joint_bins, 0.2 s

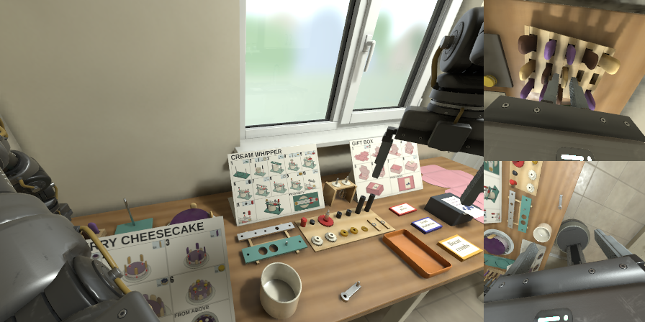R joints 150 -13 -144 73 -28 74 -170, 527 1 1168, 0 0 -100, 0 -100 0, 110. L joints 13 117 -89 85 -16 31 -141, 73 800 812, -1 0 -100, 68 73 0, 22. Torso joints 634. Base. Camera 120 59 1358, 67 57 -47, 64 -77 0

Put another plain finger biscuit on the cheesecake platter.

128 128 128 128 128 128 128 255 128 128 128 127 128 128 128 50 128 128 128 128
